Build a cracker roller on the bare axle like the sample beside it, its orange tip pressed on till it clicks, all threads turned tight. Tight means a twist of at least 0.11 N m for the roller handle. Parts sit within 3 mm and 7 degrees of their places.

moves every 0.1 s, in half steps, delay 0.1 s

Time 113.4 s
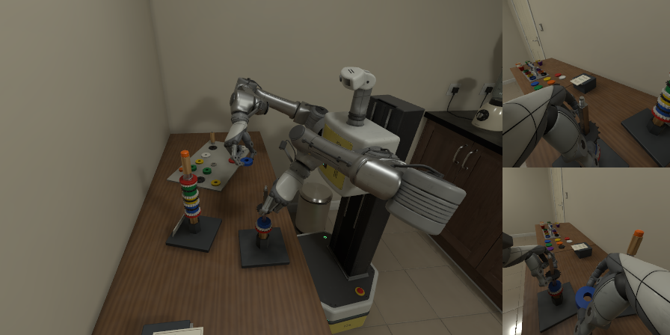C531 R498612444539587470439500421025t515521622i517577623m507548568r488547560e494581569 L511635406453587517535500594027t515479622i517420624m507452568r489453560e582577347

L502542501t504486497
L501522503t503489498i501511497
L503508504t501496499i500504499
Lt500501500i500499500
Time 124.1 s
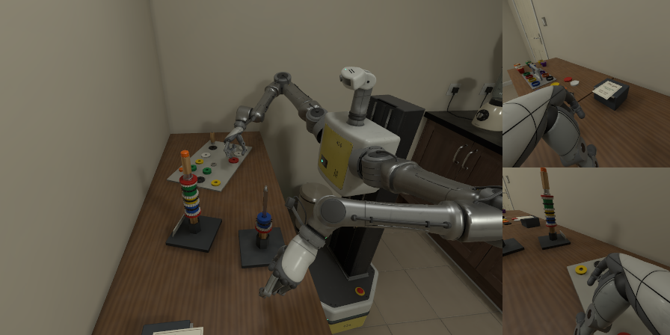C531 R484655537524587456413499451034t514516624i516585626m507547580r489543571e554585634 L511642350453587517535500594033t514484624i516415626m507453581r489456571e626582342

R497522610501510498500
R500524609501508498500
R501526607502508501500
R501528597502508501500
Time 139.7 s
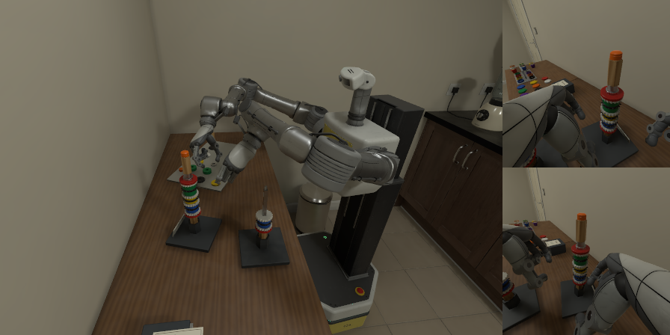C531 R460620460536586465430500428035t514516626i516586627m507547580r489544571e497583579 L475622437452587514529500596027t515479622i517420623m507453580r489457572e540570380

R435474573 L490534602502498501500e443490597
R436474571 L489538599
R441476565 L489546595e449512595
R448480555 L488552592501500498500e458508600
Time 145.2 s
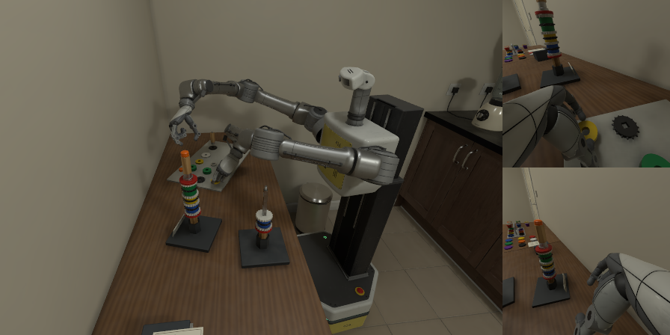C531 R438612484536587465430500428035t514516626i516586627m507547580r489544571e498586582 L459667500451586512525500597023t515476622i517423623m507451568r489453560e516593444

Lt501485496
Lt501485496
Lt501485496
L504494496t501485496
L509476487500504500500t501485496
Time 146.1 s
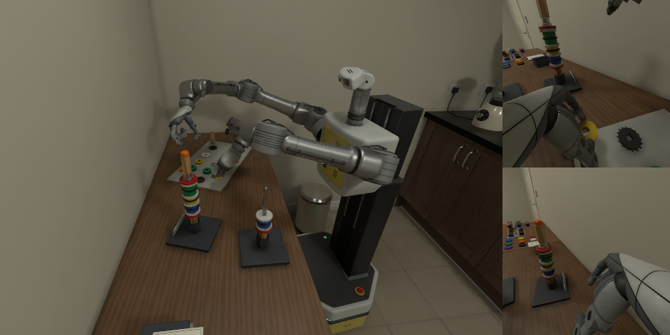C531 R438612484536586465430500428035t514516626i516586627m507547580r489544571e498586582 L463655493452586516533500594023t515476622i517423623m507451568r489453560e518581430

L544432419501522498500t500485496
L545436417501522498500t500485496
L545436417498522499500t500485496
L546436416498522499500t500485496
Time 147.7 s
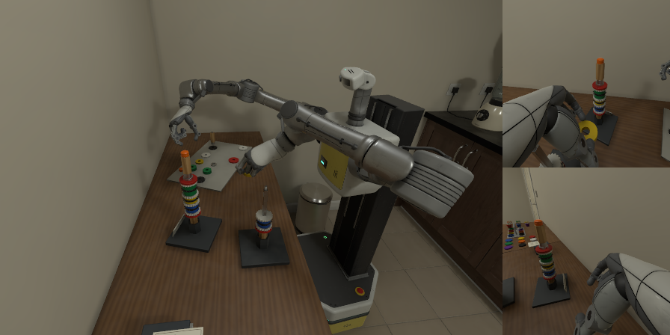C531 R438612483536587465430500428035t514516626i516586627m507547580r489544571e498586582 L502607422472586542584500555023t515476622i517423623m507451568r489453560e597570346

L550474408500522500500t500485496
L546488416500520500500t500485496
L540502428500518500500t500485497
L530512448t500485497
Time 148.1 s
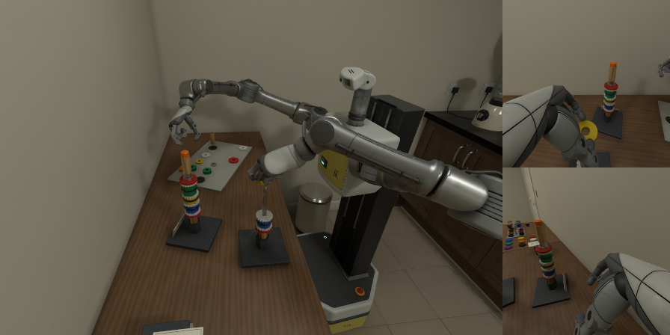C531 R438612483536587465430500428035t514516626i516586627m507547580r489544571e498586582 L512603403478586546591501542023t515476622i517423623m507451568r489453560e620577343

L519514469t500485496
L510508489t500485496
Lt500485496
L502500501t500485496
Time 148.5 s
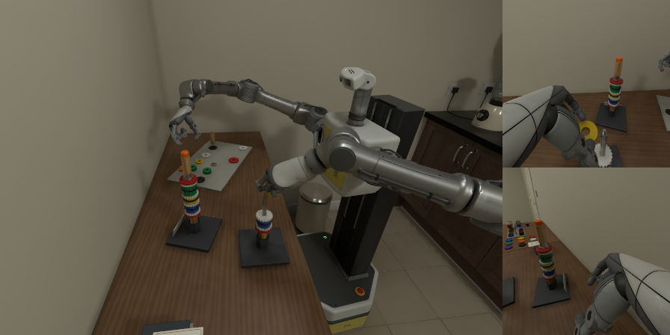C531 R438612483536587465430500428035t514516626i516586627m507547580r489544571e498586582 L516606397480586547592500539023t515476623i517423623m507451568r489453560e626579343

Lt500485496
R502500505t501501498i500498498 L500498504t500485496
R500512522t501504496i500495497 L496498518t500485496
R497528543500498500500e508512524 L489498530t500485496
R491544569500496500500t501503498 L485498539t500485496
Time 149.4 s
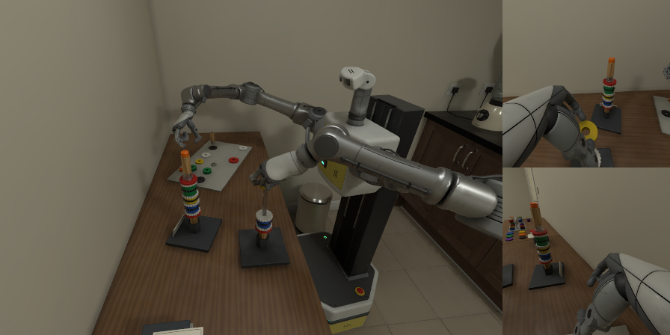C531 R435627503537587466433500426027t515520623i517580623m507547580r489544571e502594595 L512606405480586546592500539023t515476623i517423623m507451568r489453560e617577343

R491560587t500506499i500494499m500500498r500500498 L502506501t500485496
R491562587500496500500t500501500i500501500m500500501r500499500 L500512500t500485496
R491564587500496500500r500500501 L502516501t500485496
R491564587500494500500r500500501 L502518501t500485496
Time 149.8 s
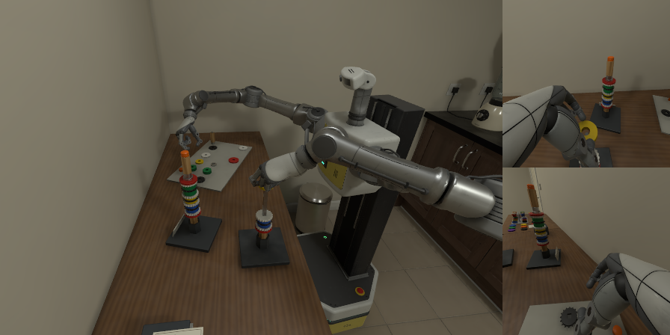C531 R433642524538586467435500424025t515522622i517579623m507547580r489543571e506601602 L512609406480586546592500539023t515476623i517423623m507451568r489453560e617577342

R492564585500494500500 L502520501t500485496
R492568583e506528510 L502530501t500485496
R494568580502496501500 L502542501t500485496e500500500
R494562571502496501500 L503562499t500485496
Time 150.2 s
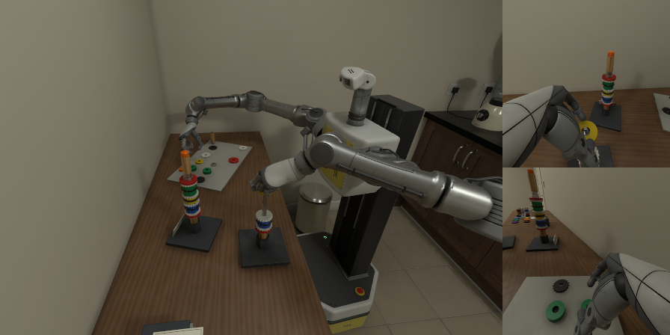C531 R431656542539587468438499422027t515521622i517581623m507547581r489543571e508607606 L512616406480586546592500539023t515476623i517423623m507451568r489453560e617578342

R497556556502496501500 L503578499t500485496
R502548537 L503582499t500485496
R505532518 L503568499t500485496
R504516506 L504546500t500485496
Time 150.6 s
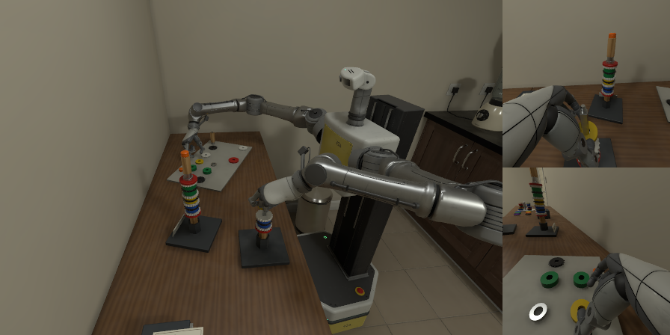C531 R430666550539587470439500421027t515521622i517581623m507547581r489543571e508613606 L512630406480586547592500539023t515476623i517423623m507451568r489453560e616580342

L504526500t500489497i502511496
L503510499t500496499i501504499
Lt500501500i500499500
hold
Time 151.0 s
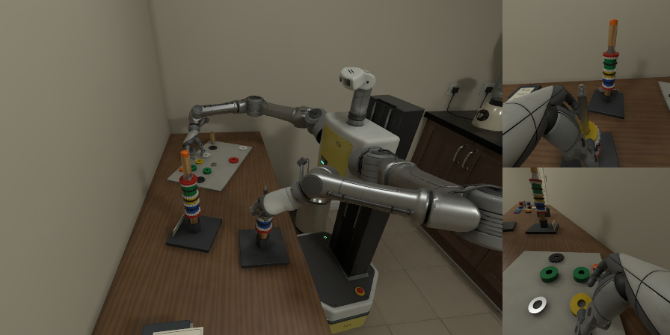C531 R430667551539587470439500421027t515521622i517581623m507547581r489543571e508613606 L512636406480586546592500539023t515476623i517423624m507451568r489453560e616581341

Lt500502500
Lt499503500i499497500m500501503r500501503
L502498501t499504500i499496500m500502507r500502506
Lm500502508r500503507
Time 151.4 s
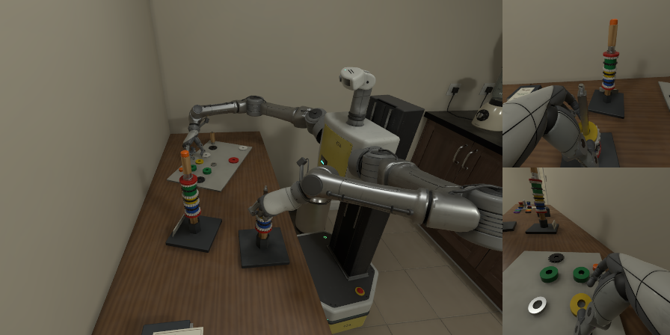C531 R430667551539587470439500421027t515521622i517581623m507547581r489543571e508613606 L512636406480586546592500539026t515478623i517421624m507452569r489454562e616581341

Lm500501507r500502507
Lm500500505
Lm500499504r500500503
hold
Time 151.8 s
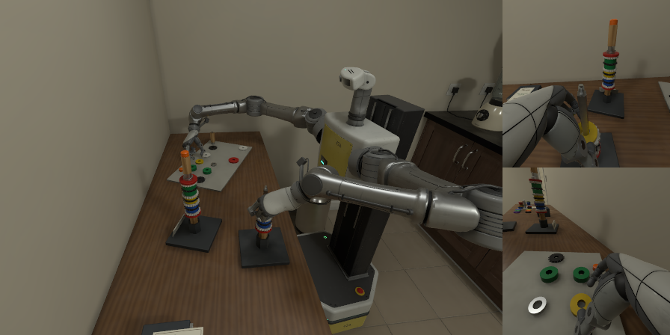C531 R430667551539587470439500421027t515521622i517581623m507547581r489543571e508613606 L512636406480586546592500539029t515481623i516418624m507454578r489457570e616581341

hold
hold
L504498497t500502501i500498501
L506492487
L511480477
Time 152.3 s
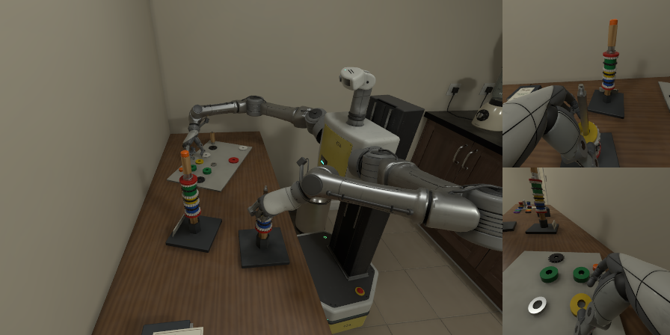C531 R430667551539587470439500421027t515521622i517581623m507547581r489543571e508613606 L512635405480586546592500539030t514481623i516417624m507453580r489456571e617581341

L515456469
L516432472
L509410487500496500500
L496400507500492500500
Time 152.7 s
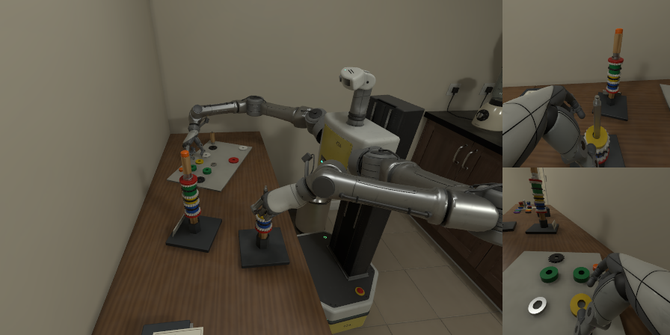C531 R430667551539587470439500421027t515521622i517581623m507547581r489543571e508613606 L515625400480586546592500540032t514482624i516416624m507453580r489456571e624580343

L481408535500490500500
L465426558500490500500
L454456575500490500500e391464509
L448484588500490500500e378460518
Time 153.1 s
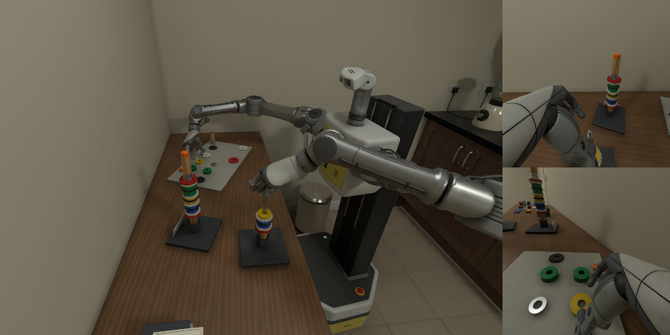C531 R430667551539587470439500421027t515521622i517581623m507547581r489543571e508613606 L509607408477586545589500546032t514482624i516416624m507453580r489456571e608574343

L445506589500490500500e373466527
L444522586499490502500e373474536
L445530584499490502500e376478544
L443534584499490502500e376482553
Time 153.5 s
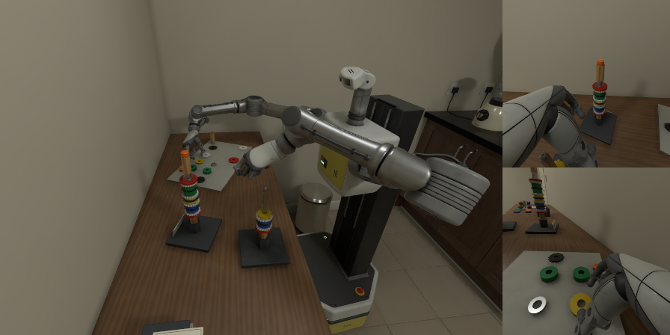C531 R430668551539587470439500421027t515521622i517581623m507547581r489543571e508613606 L497610427474587543585500552032t514482624i516416624m507453580r489456571e582568351

L442538581500490500500e380488559
L443538579502490501500e385496566
L442538576501488503500e391500571
L441540576499488502500e395506578
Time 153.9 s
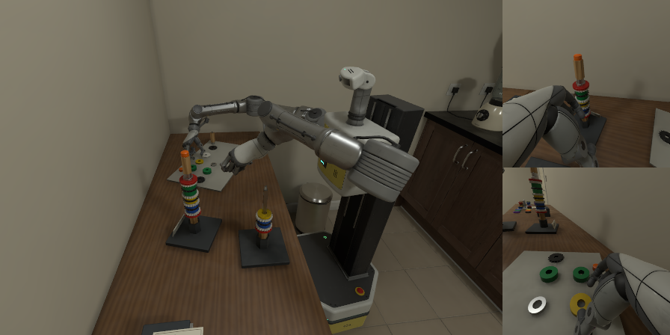C531 R430668551539587470439500421027t515521622i517581623m507547581r489543571e508613606 L484618444471587541581500559032t514482624i516416624m507453580r489456571e558566364

L439542575500490500500e404508582
L440542573500490500500e412514584
L438542572499490502500
L440542573501490503500
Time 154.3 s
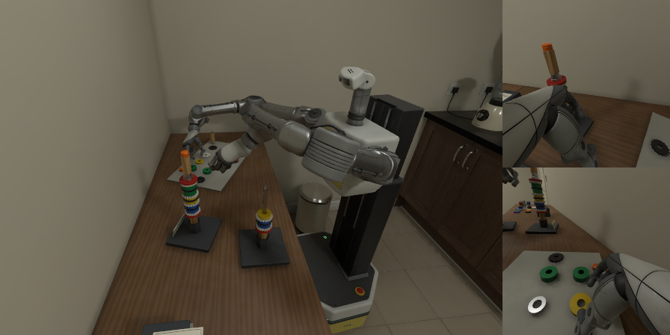C531 R430668551539587470439500421027t515521622i517581623m507547581r489543571e508613606 L470627460468587538576500565032t514482624i516416624m507453580r489456571e539568382

L442546572502490501500
L445550571500490500500
L449554573499490502500
L452556575501488503500
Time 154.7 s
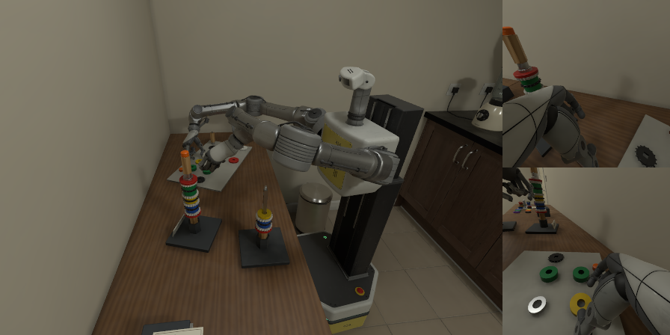C531 R430668551539587470439500421027t515521622i517581623m507547581r489543571e508613606 L457637476466587535571500570032t514482624i516416624m507453580r489456571e526575402

L458560573501488503500
L462564573500490500500
L466568570500490500500
L469570567502490501500
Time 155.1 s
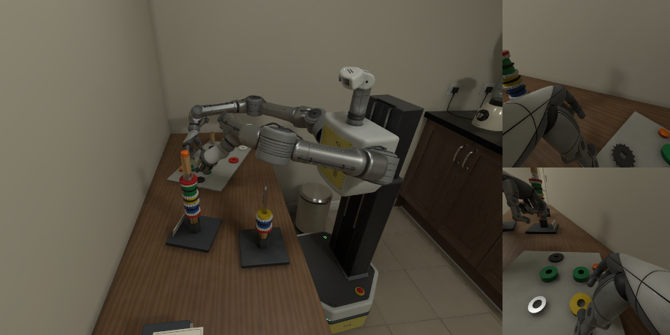C531 R430668551539587470439500421027t515521622i517581623m507547581r489543571e508612606 L447652494463587532565500576032t514482624i516416624m507453580r489456571e518585422

L474568557501492503500
L479562543499494502500
L485548526500496500500
L492534512502498501500
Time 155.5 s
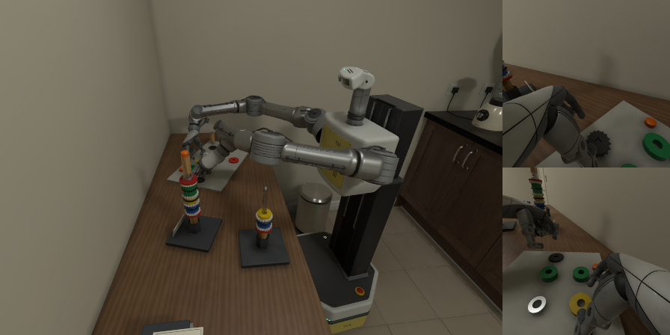C531 R430668551539587470439500421027t515521622i517581623m507547581r489543571e508612606 L442664504461587530561500579032t514482624i516416624m507453580r489456571e515595437

L497516501
hold
hold
hold
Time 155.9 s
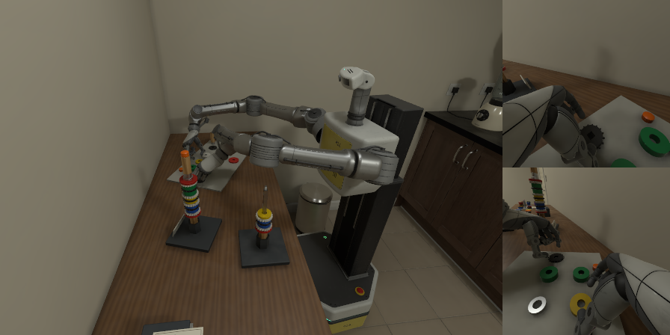C531 R430667551539587470439500421027t515521622i517581623m507547581r489543571e508612606 L441668505460587530561500579032t514482624i516416624m507453580r489456571e515597438

R512512493 L494514504
R520526487 L487526509
R515526492 L491526509
R506516496 L498516504
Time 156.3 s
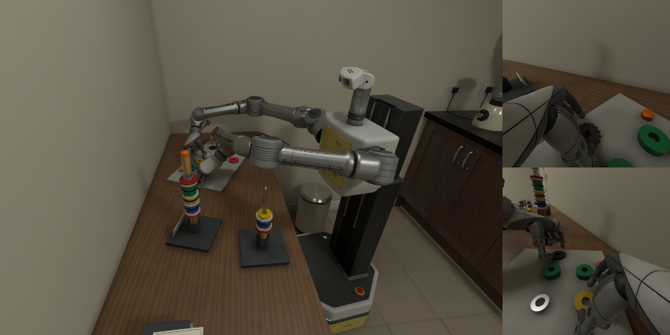C531 R432672550539587470439500420027t515521622i517581623m507547581r489543571e509614608 L439672507461587530561500579032t514482624i516416624m507453580r489456571e515601440

hold
hold
hold
R503498499t500502500i500498500 Lt500498499i500502499
Rt501506500i501495500 Lt501495499i500505499
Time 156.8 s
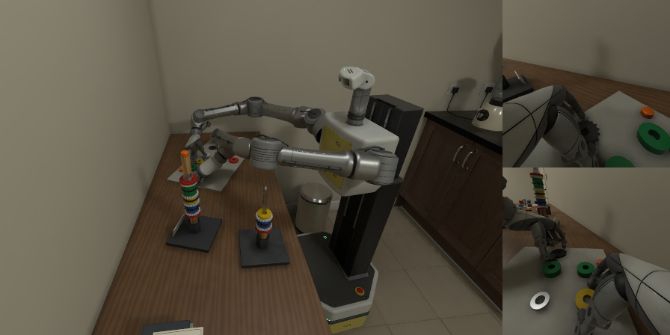C531 R432673550539587470439500421027t515521622i517580623m507547581r489543571e509615608 L439673507460587530561500579031t514482623i516417624m507453580r489456571e515601441

L504498497
Rt501505500i501495500 Li501504500
Rt500502499i500497499m500500499 Lt499502500i500501499
Rt500505498i500494498m500500497r500500498 Lt500497500i501506498m500500499r500500499
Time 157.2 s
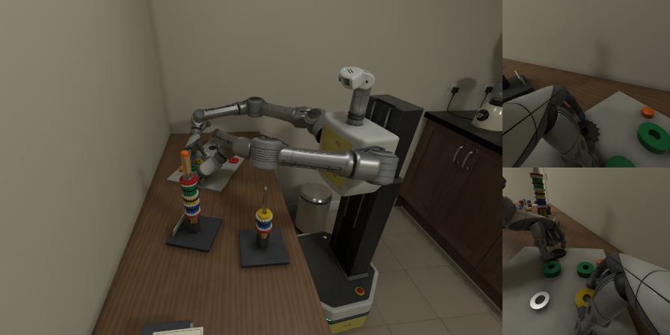C531 R432673549539587470439500421022t515525623i517577624m507547581r489543571e509615608 L439673507460587530561500579027t515480623i517420624m507453580r489456571e515601440

Rt501507498i501492497m500500496r500500497 Lt500491499i501511497m500500496r500500497
Rt501508499i501493498r500500497 Lt501486498i502514496
Rt501508499m500500497r500500497 Lt501486497i502513496m500500497r500500497
Rt501508499m500500497r500500497 Lt501486497i502514496m500500497r500500497
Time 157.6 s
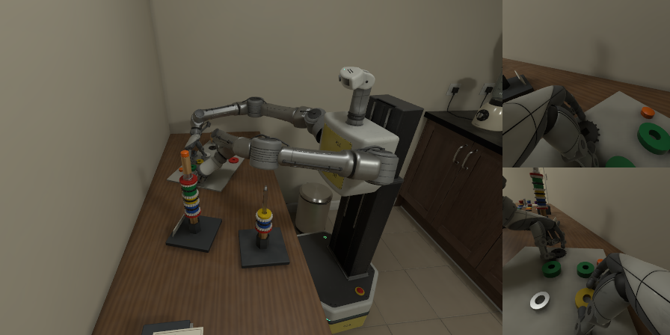C531 R432673550539587470439500421022t515525623i517577624m507548576r489544567e509615608 L439673507460587530561500579027t515480623i517421623m507453576r489456567e515601440

Rt501507498m500500497r500500497 Lt501486497m500500497r500500497
Rt500507498m500500497r500501497 Lt501486497m500500497r500500497
Lt501486496m500500497r500499497
Rt500507499m500500497r500501497 Lt501486496m500500497r500499497
Lt501487497m500500497r500499497
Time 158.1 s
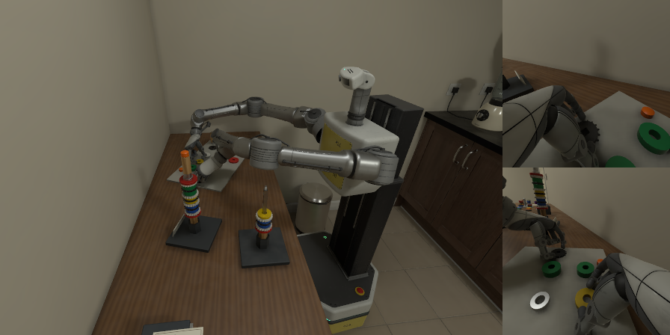C531 R432673549539587470439500421022t515524622i517577624m507548572r489545563e509615608 L439673507460587530561500579027t515480623i517421624m507452571r489455563e515601440

R503496499t500507499m500500497r500501497 L503496499t501487497m500500497r500499498
R503492499 L503492499t501487497m500499498
R504484497t500507498m500501498r500501499 L503484499t501487497m500499498r500498499
R504476497 L503476499t501487497
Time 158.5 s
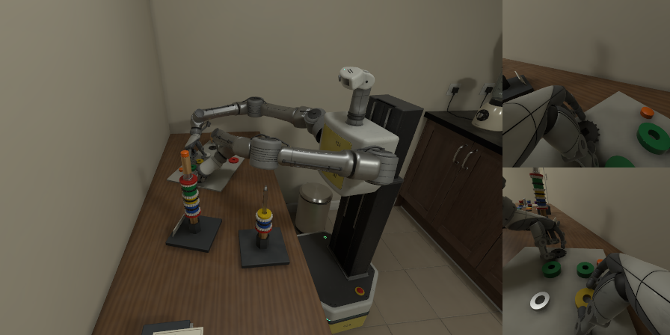C531 R433671549539587470439500421022t515524623i517577624m507548568r489546561e510614608 L439671507460587530561500579027t515480623i517421624m507452568r489454560e515600440

R503466499500500500500 L503466499t501487497
R503460499 L501462498t501487497
R503472499 L501474498t501487497
R503488499 Lt501487497
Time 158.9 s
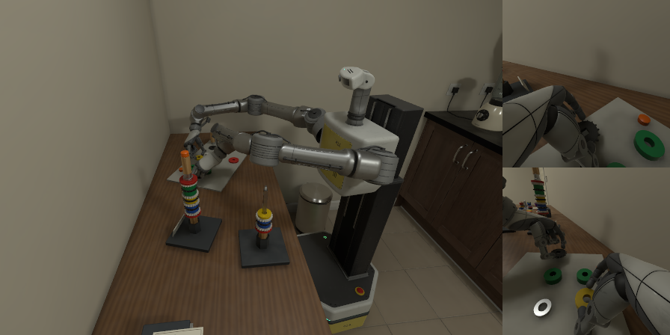C531 R433665550539587470439500421022t515524622i517577624m507549568r489546561e510612608 L439665507460587530561500579027t515480623i517421624m507451567r489453560e515597440

L503498499t501487497
Lt501487497
R504498497 Lt501487497
Lt501487497
Lt501487497
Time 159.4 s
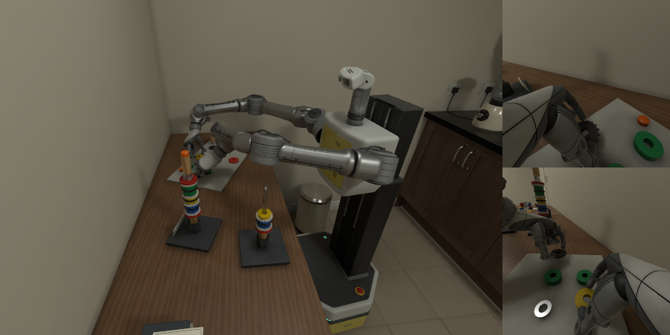C531 R433665549540587470439500421022t515524622i517577624m507549568r489546561e510612608 L439666507460587530561500579027t515480623i517421624m507451567r489453560e515597440

R504498497 Lt501487497
Lt501487497
Lt501487497
Lt501487497
Lt501487497
R509486491 L508486493t501487497
R518470478 L518466486500498500500t501487497
R530454457500500500500 L536446473500496500500t501487497
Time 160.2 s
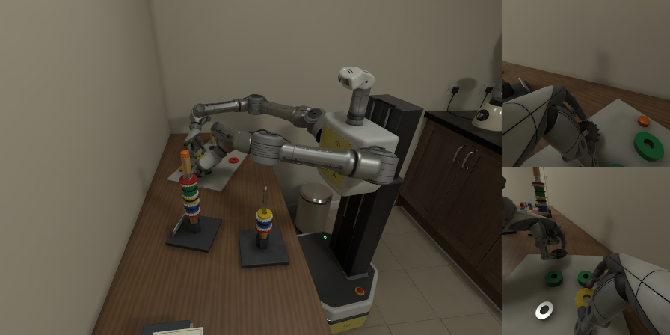C531 R434663547540587470439500420022t515524622i517577624m507549568r489546561e511610609 L440663506460587530560500580027t515480623i517421624m507451567r489453560e515594438

R542446434e508468506 L556436459500492500500t501487497
R550446420t500508498i501492497r500501500 L569434445500490500500t501487497
R556448414t500509498i501490497 L576440437500490500500t501487497
R556452414t501511498i502489497 L577444435499490497500
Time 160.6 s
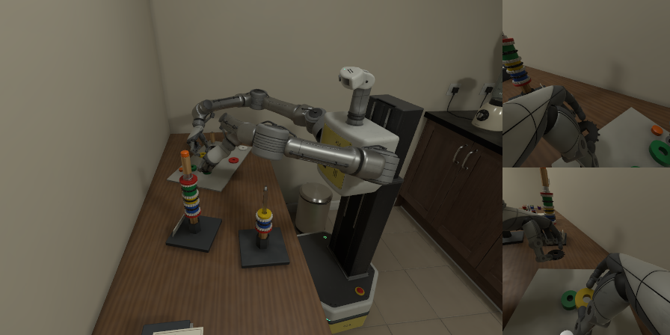C531 R444652532540587470439500420022t515524622i517577624m507549568r489547561e513603612 L453650495457586528555500583027t515480623i517421624m507451567r489453560e518582426

R554454413t500512497i502488496 L577448433499490497500
R554454413t500514496i502486495e491476487 L576450431499490497500
R556456414t501515496i502485495e490474484 L576450428498490499500
R556456414t501515496e487476480 L576452428498490499500
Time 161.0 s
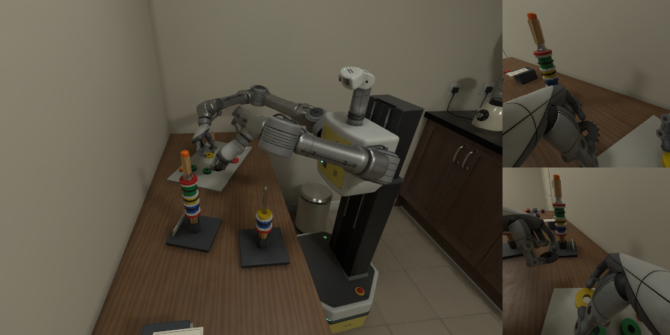C531 R455643514540587470439500420022t515525623i517577624m507549568r489547561e513597610 L469639481456586525549500587027t515480623i517421624m507451567r489453560e524572412

R557458412t501515496e483480476 L574452427499490497500
R557458412t501515496e480482472 L570452425499490497500
R557458412t501515496e478478467 L568454420499490497500
R557458412t501515496e477476462 L565454418498490499500
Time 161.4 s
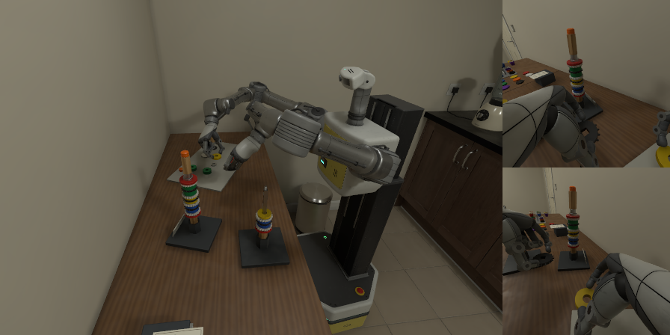C531 R466635495540587470439500421022t515525623i517577624m507549568r489547561e509592605 L484629465455586522543500590027t515480623i517421624m507451567r489453560e533564397

R557458412t501515496e475474456 L562452415500490500500
R557460412t501515496 L560454414501490498500
R557460412t501515496 L557454412499490497500
R555460411t501515496 L553454410498490499500
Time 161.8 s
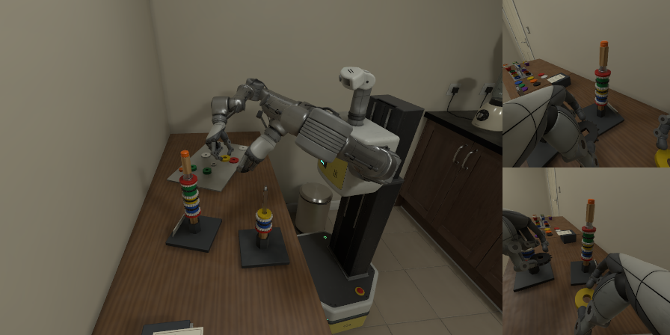C531 R478626476540587470439500420022t515525623i517577624m507549568r489547561e504586595 L496620447453586519537500593027t515480623i517421624m507451567r489453560e547558381

R555462411t501515496 L551454409498490499500
R557462412t501515496e475470432 L550456407499488497500
R557462412t501515496e479466429 L550458407501488498500
R554462417t500513497i502487495e482470429 L552460408500490500500
